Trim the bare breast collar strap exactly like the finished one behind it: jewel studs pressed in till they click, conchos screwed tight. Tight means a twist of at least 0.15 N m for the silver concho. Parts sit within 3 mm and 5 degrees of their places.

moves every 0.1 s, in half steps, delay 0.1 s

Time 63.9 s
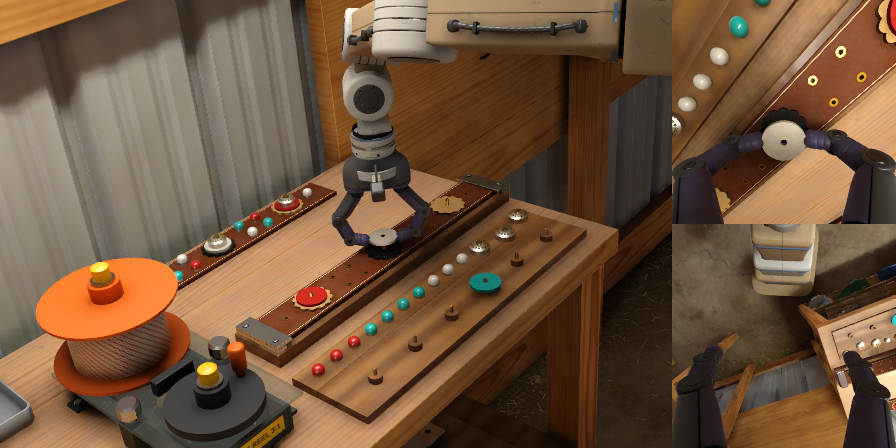C529 R617603542500600500408500462126t500426646i500574647e673524548 L499670532500600500400500495036t500526630i500474631e515575487

L503506497
L504504499
hold
hold
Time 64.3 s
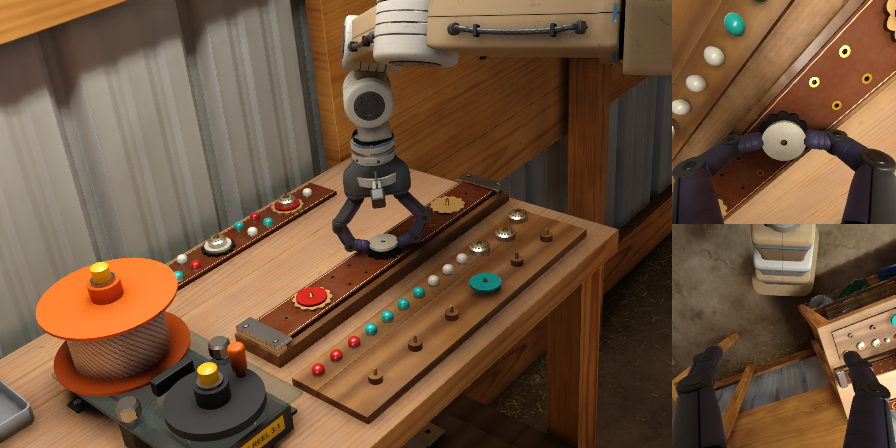C529 R617603542500600500408500462126t500426646i500574647e673524548 L499672532500600500400500495036t500526630i500474630e515576487

Lt500496498i500506498
Lt500499500i500502500
Lt500501500i500499500
Lt500503500i500497500
Lt500505500i500495500
Lt500506501i500494501
Lt500505501i500494501
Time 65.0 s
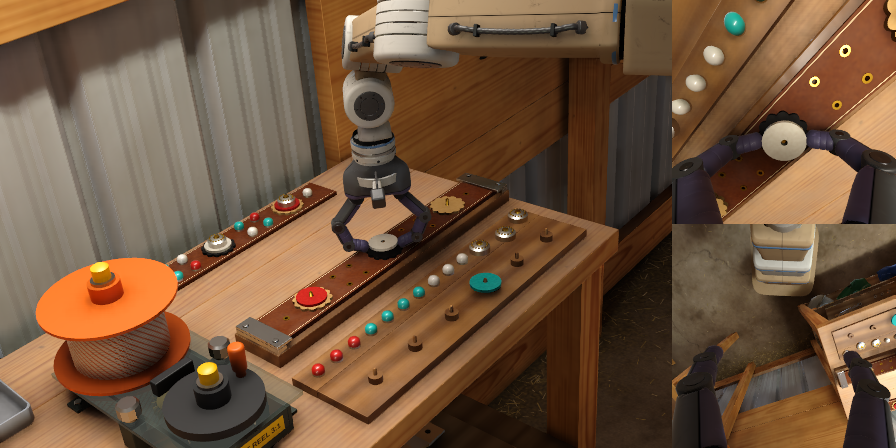C529 R617603542500600500408500462126t500426646i500574647e673524548 L499672532500600500400500495042t500530630i500471630e515576487

Lt500502500i500495501
hold
Lt500499500i500500501
L504492499i500501500
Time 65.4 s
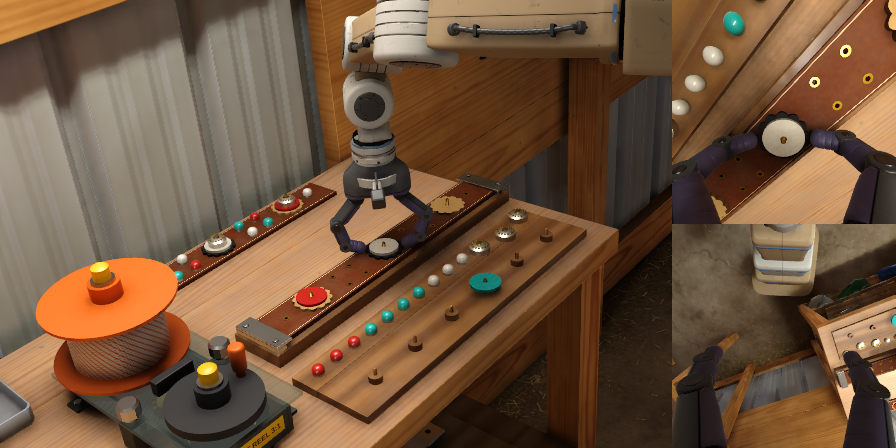C529 R617603542500600500408500462126t500426646i500574647e673524548 L499672532500600500400500495051t500533630i500466631e515576487

L503486497i500502500
L503480497t500501502i500500502
L506470495
L515464489
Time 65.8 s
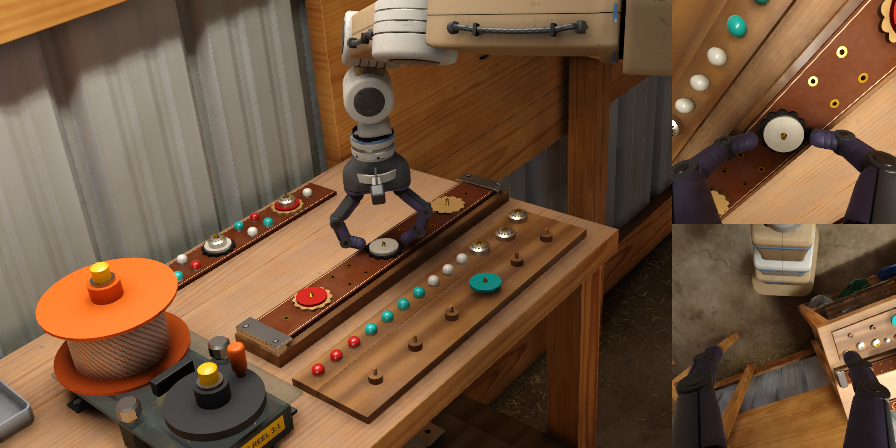C529 R617603542500600500408500462126t500426646i500574647e673524548 L499669532500600500400500495050t500534632i500467632e515574486

L529472479
L544486468
L561494455
L573496447
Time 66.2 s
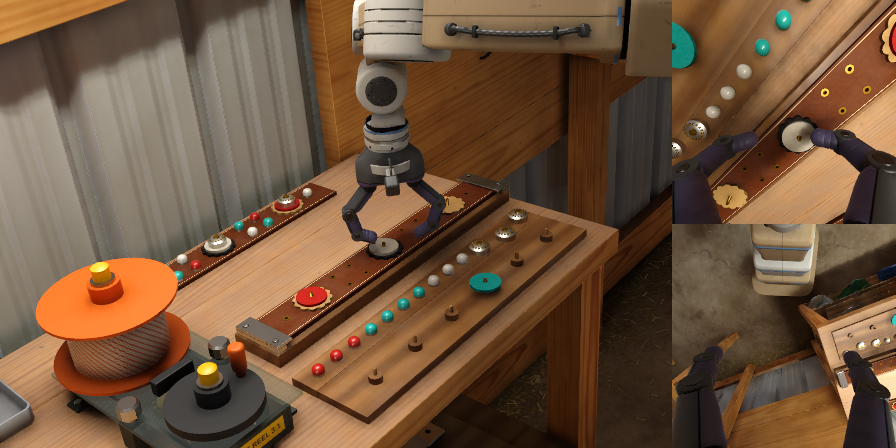C529 R617603542500600500408500462126t500426646i500574647e673524548 L507666526500600500400500495051t500534632i500466633e512572478

L578498443
L582498441
L580496443e493498469
L576498444
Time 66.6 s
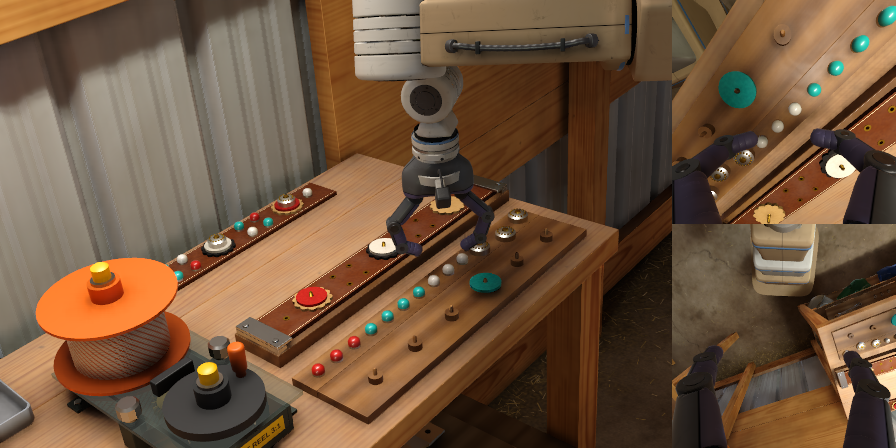C529 R617603542500600500408500462126t500426646i500574647e673524548 L522666515499600501400499495051t500534632i500466633e509572469

L563502453
L548504464
L528502480
hold
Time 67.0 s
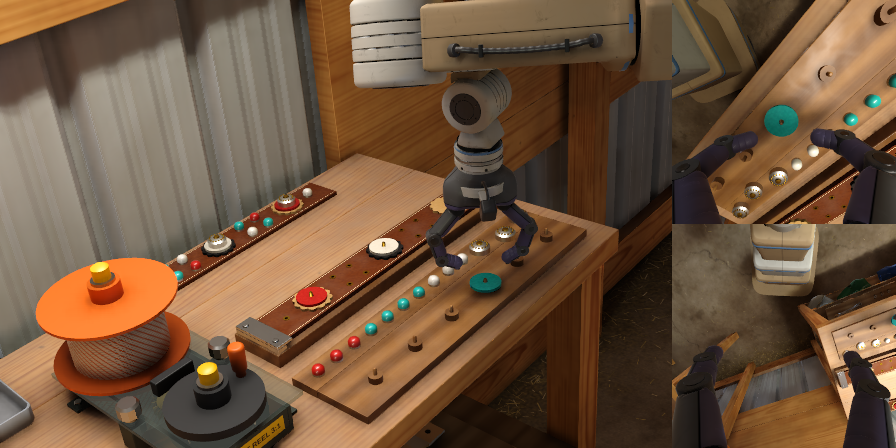C529 R617603542500600500408500462126t500426646i500574647e673524548 L532666507500600501400500495051t500534632i500466633e509573466

hold
hold
L503516500
L503536500
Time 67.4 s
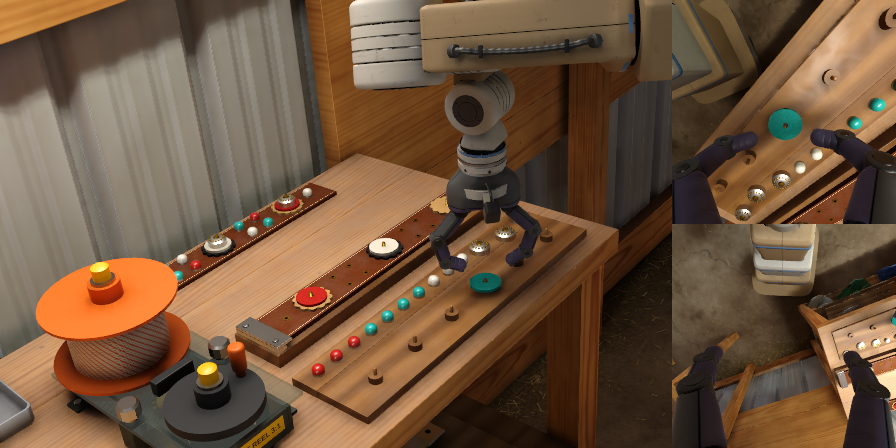C529 R617603542500600500408500462126t500426646i500574647e673523548 L532668507500600500400500495051t500534632i500466633e509574466

L501540499
L501528499t500495498i500505498
L501518499
L504512499
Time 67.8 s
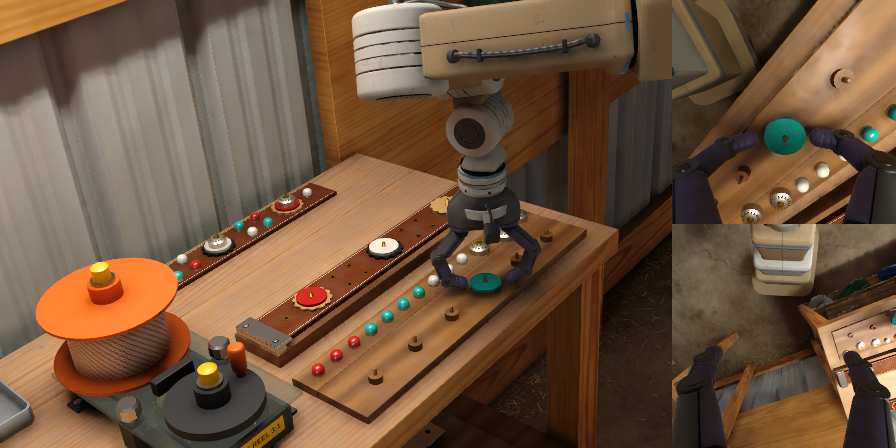C529 R617603542500600500408500462126t500426646i500574647e673523548 L532675507500600500400500495044t500530631i500470632e509577468

Li500504499
Li500506500
Lt500492500i500505500
Lt500493500i500505500
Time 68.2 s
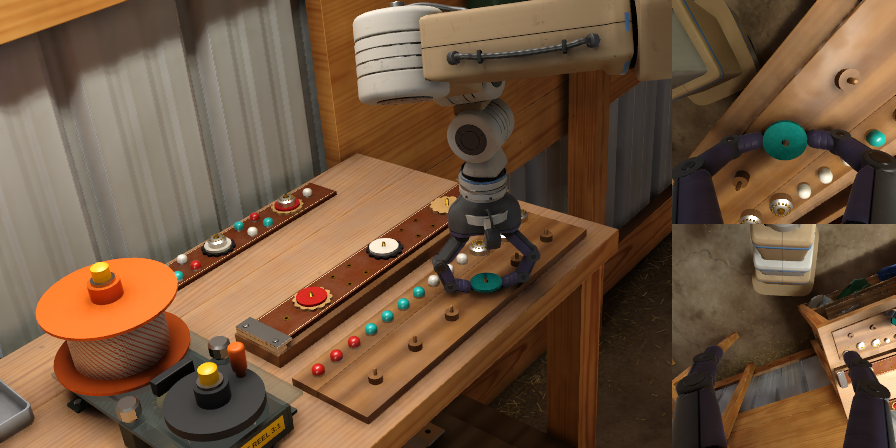C529 R617603542500600500408500462126t500426646i500574647e673523548 L532676507500600500400500495037t500528631i500474631e509578468

Lt500498499i500503498
Lt500497498i500507497
Lt500495497i500510495
Li500509496
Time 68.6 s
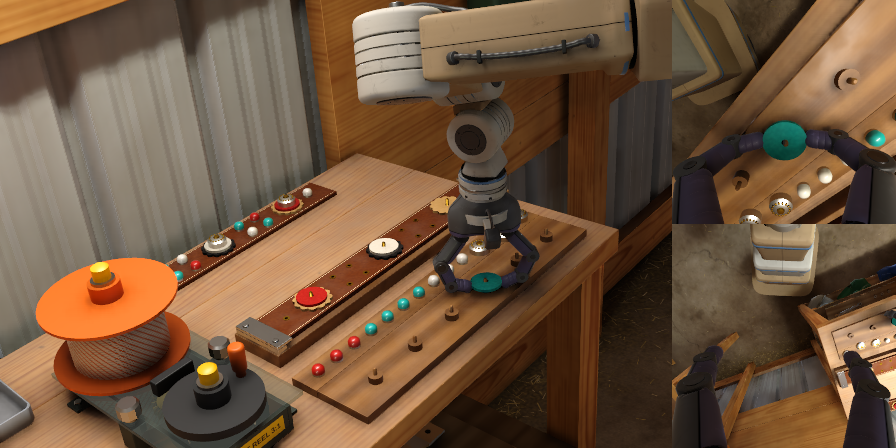C529 R617603542500600500408500462126t500426646i500574647e673523548 L532676507500600500400500495036t500527630i500475630e509578468

L503496497i500509497
L503488497t500494498
L503478500t500494498i500506499
L503460506t500494498i500504499
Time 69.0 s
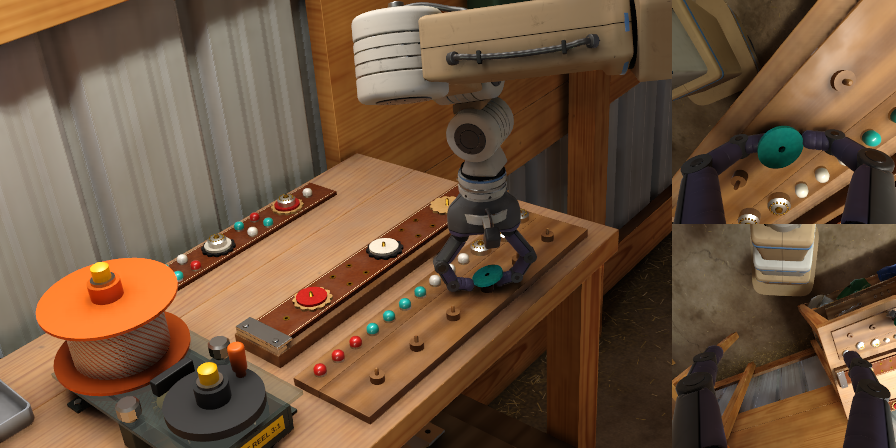C529 R617603542500600500408500462126t500426646i500574647e673523548 L532674507500600500400500495022t500522628i500483628e509577467

L502450514t500496499i500503499
L499458531t500499502i500501503
L495472548t500498502i500501503e507480543
L495486539t500497502i500502503e507488537
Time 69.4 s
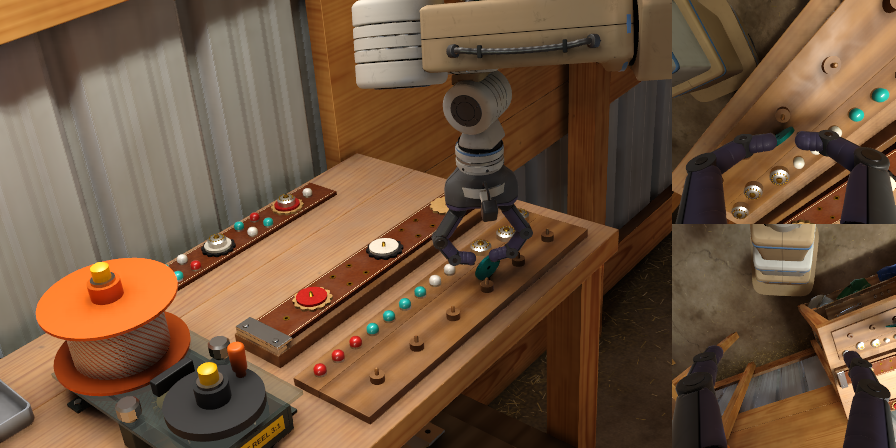C529 R617603542500600500408500462126t500426646i500574647e673524548 L531667513500600500400500495017t500519629i500485630e510573471

Lt500495501i500504501
Lt500495500i500505500
Lt500496500i500505500
Lt500496500i500505500
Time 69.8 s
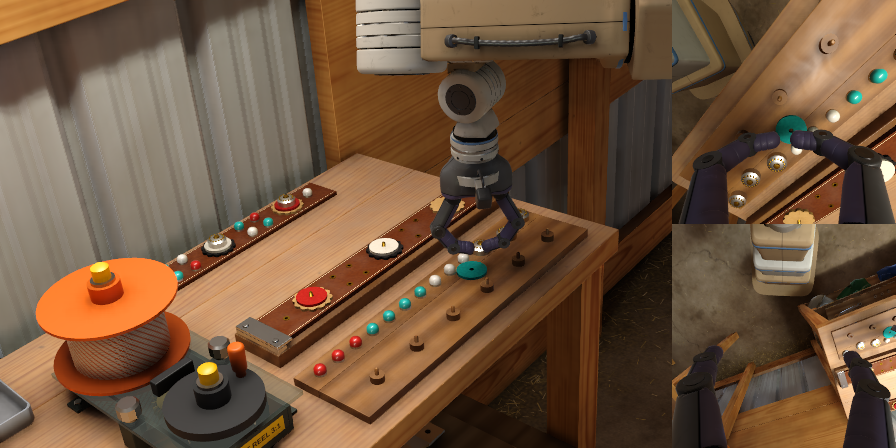C529 R617603542500600500408500462126t500426646i500574647e673524548 L531666515500600500400500495006t500513630i500490630e510572473

L503496500t500496500i500505500
Lt500496500i500505500
Lt500508500i500489500
L503498500500496500500t500520501i500476500
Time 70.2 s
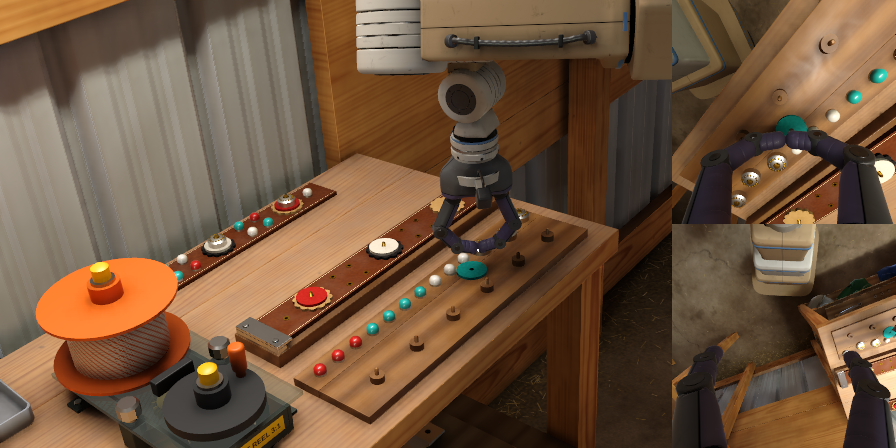C529 R617603542500600500408500462126t500426646i500574647e673524548 L531666516500600500400500495001t500511630i500493631e510572473

L503498500500488500500t500522501i500475501
L501496501500478500500
L500496500500470500500t500507500
L500496503500466500500
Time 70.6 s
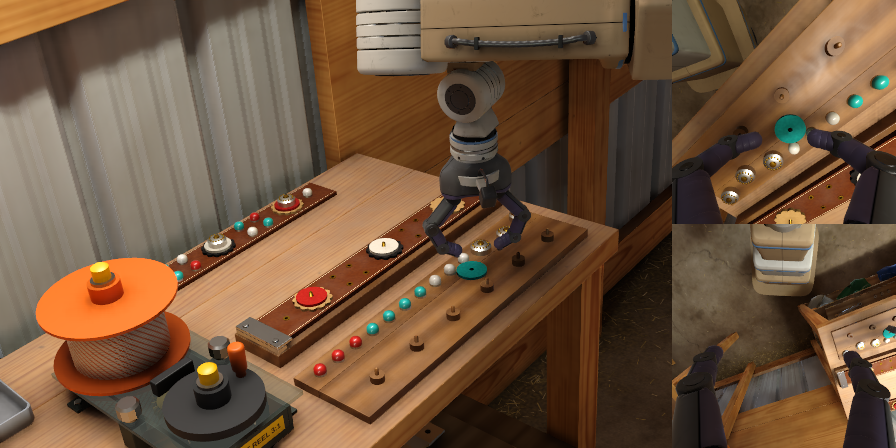C529 R617603542500600500408500462126t500426646i500574647e673524548 L530666516500600500402500482047t500532631i500469632e510573473

L498498504500466500500i500498500
L500498506499466501500
L498496504499466501500
L500496506501466501500
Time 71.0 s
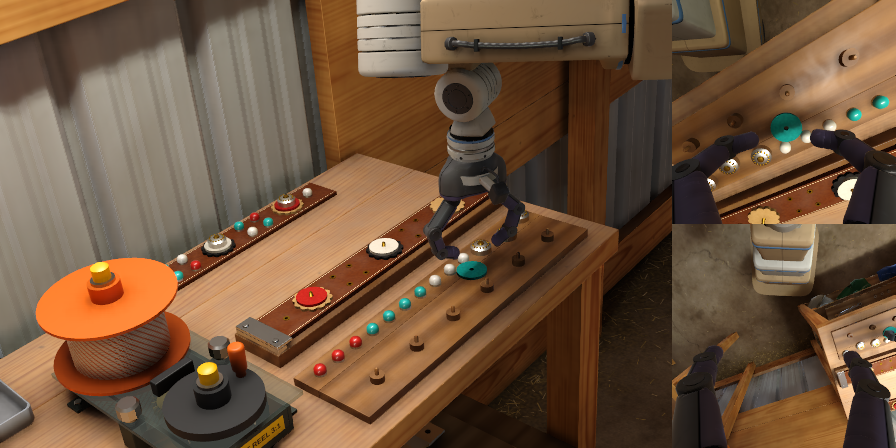C529 R617603542500600500408500462126t500426646i500574647e673524548 L530666517500600499409500459049t500534631i500467632e511573474

L500496506501466501500
L498496504500466500500
L498500504500468500500
L500508503500474500500
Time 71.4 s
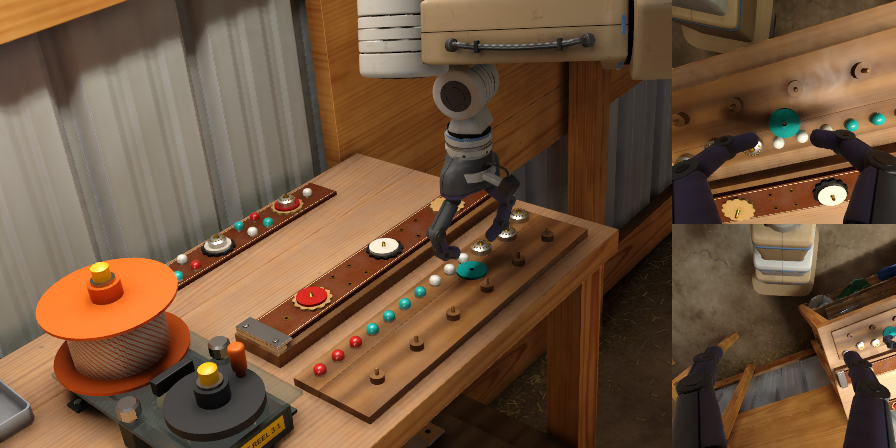C529 R617603542500600500408500462126t500426646i500574647e673524548 L529666518500600500421500438049t500534631i500467632e511574475

L501514501500480500500
L501508501
L503500500501496501500
hold
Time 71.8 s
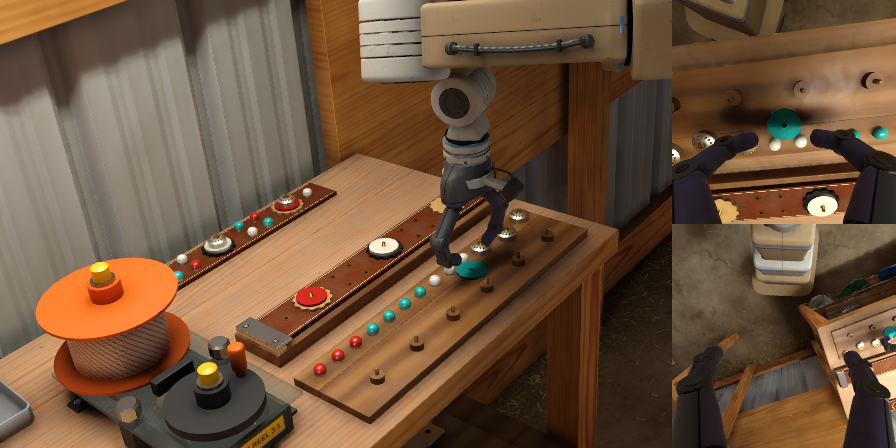C529 R617603542500600500408500462126t500426646i500574647e673524548 L528669519500600500427500431049t500534631i500467632e511575475

hold
L503510500
L503524500
L503530500
